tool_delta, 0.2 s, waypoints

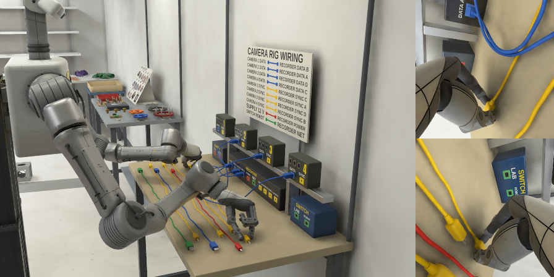R 115 637 1189, 18 77 -61, 96 0 29, 4, tips 16 36 135, 17 65 136, 7 47 80, -11 43 71. L -84 637 1853, -18 77 62, -96 0 -28, 4, tips 16 -36 134, 17 -65 136, 7 -47 80, -11 -43 71. Base. Camera 652, 0 27 96, 100 0 0

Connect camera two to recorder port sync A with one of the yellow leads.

R500500500500500500496t500505499i501493499m500500500r500500500 L500500500500500500496t501497500i500503500m499500500r500500500
